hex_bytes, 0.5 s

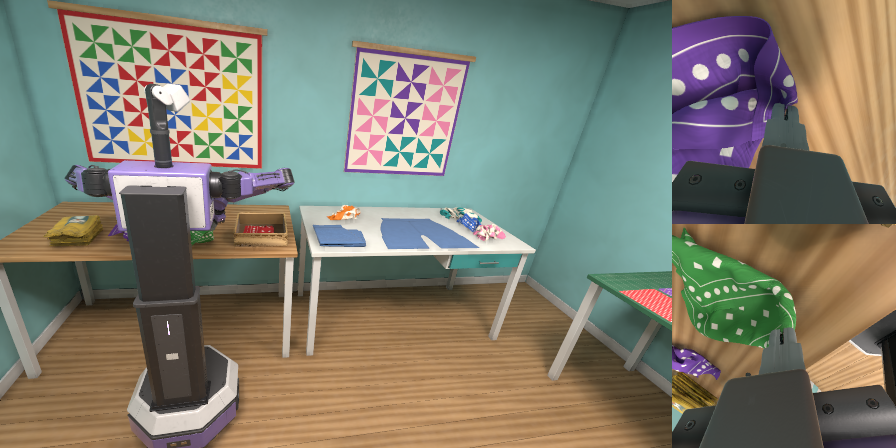R -599 764 1590, -35 91 23, 75 42 -51, 2. L -1126 845 1813, -10 79 60, 44 -51 74, 2. Base. Camera 881, 4 39 92, 100 -9 0

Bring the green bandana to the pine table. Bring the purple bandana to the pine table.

7FC802804800800800FFF7FE808803800800800FFF800800800
